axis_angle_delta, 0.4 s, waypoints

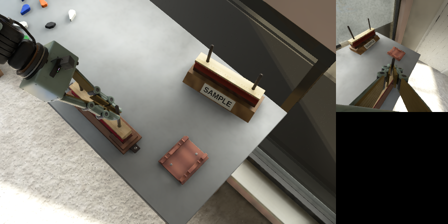R 815 -34 160, 36 -61 -71, -86 -50 0, 8. Camera 582 -393 1077, 34 25 -91, 69 -72 6

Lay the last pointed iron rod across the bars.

position: 0.0 0.0 -2.2; rotation: 0.85 0.50 0.16 0.2; gripper: 0.0
